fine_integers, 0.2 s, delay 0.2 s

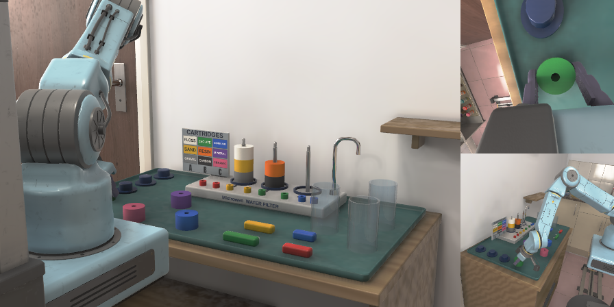R 521 371 30, 50 1 -86, 0 -100 -1, 49. Base. Camera -558 -664 445, 84 50 -22, 51 -86 0
52105,37129,2993,-30228,42,-8178,4874,0,0,0

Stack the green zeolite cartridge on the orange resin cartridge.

52086,37108,3793,-30229,36,-8185,2490,4,-4,-1
